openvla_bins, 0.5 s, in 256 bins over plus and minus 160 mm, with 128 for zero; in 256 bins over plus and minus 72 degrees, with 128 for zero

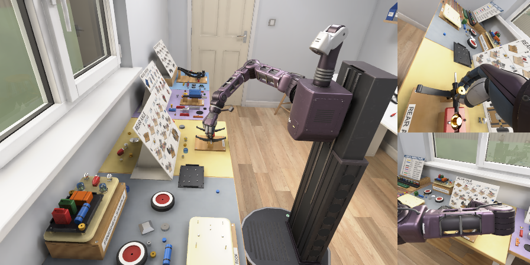R 65 10 1260, -3 86 50, -52 41 -74, 14, tips 14 26 104, 20 52 105, 5 52 104, -8 36 47, -18 35 43. Base. Camera 734, 3 -86 -50

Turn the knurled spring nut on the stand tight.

129 128 127 129 112 119 70 125 116 131 129 135 129 128 135 129 128 128 128 128 128 128 128 128 128
